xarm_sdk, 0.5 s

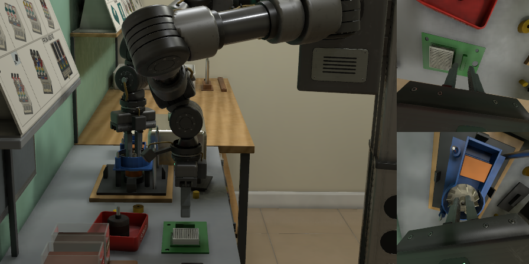R 555 28 853, 0 0 -100, -74 -67 0, 14. L 360 275 815, 0 0 -100, 21 -98 0, 24. Base. Camera 101 1509 1333, 18 -95 -26, -98 -19 2
right.set_servo_cartesian([555.0, 27.5, 853.3, -179.7, 0.1, -47.6])
right.set_gripper_position(109)
left.set_servo_cartesian([359.5, 275.4, 815.1, -180.0, 0.1, 12.2])
left.set_gripper_position(187)
base.move(0.0, 0.0, 0.0)

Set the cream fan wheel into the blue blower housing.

right.set_servo_cartesian([554.9, 27.5, 852.1, -179.8, 0.2, -47.6])
right.set_gripper_position(60)
left.set_servo_cartesian([360.0, 274.5, 783.3, -179.9, 0.2, 12.4])
